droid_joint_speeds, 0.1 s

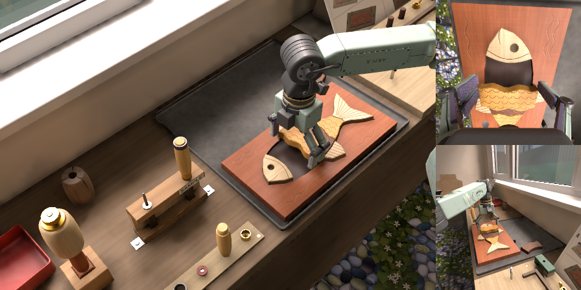R joints 42 97 -81 124 -79 94 147, 590 140 60, 0 0 -100, 90 44 0, 107. Torso joints 548. Base. Camera -25 445 876, 63 -14 -76, -29 -95 -7

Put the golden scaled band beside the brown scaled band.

[-0.02, -0.01, -0.03, 0.00, -0.02, -0.02, 0.01, 0.15, 0.000, 0.000, 0.000, 0.00]
